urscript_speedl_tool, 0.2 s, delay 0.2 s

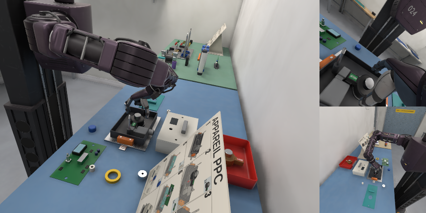R -41 432 667, -1 100 -3, -93 1 38, 71, tips 12 -3 104, 19 81 105, 5 81 105, -8 34 55, -18 33 49. Base. Camera 1358, 6 50 86, 99 -11 0

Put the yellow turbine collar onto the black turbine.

speedl(in_tool([0.058, -0.059, -0.028, 0.00, 0.00, 0.00]), a=5)
rq_move(28)
set_thumb([0.000, 0.000, 0.000])
set_index([0.000, 0.000, 0.000])
set_middle([0.000, 0.000, 0.000])
set_ring([0.000, 0.000, 0.000])
set_little([0.000, 0.000, 0.000])
set_base([0.000, 0.000, 0.00])
